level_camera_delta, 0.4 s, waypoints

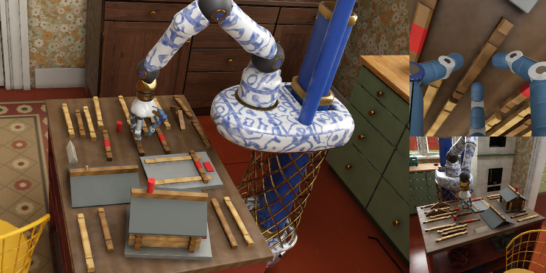R -52 1019 1426, 1 100 1, -94 2 -34, 39, tips 0 -27 146, 24 14 146, -24 14 147. Base. Camera 1077, 10 57 82, 99 -17 0

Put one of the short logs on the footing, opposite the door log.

R481510509499500502501t500500500i500500500m500500500 B500500500
